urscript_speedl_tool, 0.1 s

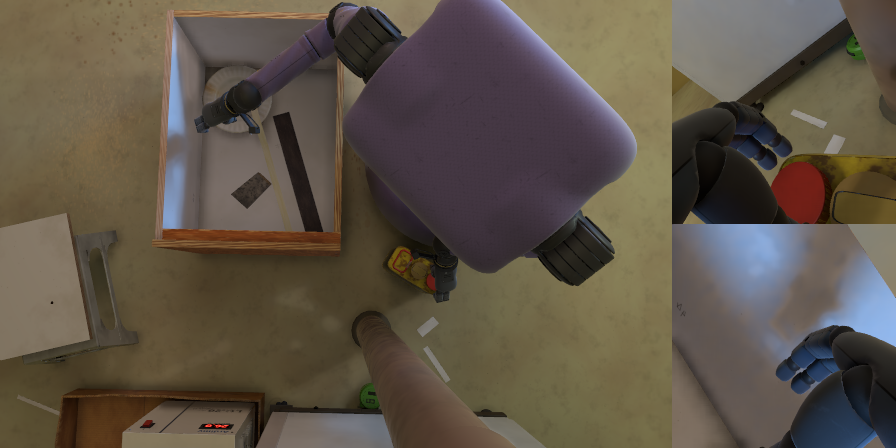R -324 1447 411, -11 99 12, -96 -7 -26, 63, tips 17 1 106, 26 80 107, 7 80 107. L 289 1571 -24, 0 100 0, -22 0 98, 63, tips 17 -1 106, 26 -80 107, 7 -80 107. Camera 1787, 0 100 9, 100 0 0

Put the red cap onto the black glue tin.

speedl(in_tool([0.000, 0.000, 0.000, 0.00, 0.00, 0.00]), a=5) # right
rq_move(61) # right
set_thumb([0.000, 0.000, 0.000]) # right
set_index([0.000, 0.000, 0.000]) # right
set_middle([0.000, 0.000, 0.000]) # right
speedl(in_tool([0.000, 0.000, 0.020, 0.00, 0.00, 0.00]), a=5) # left
rq_move(61) # left
set_thumb([0.000, 0.000, 0.000]) # left
set_index([0.000, 0.000, 0.000]) # left
set_middle([0.000, 0.000, 0.000]) # left
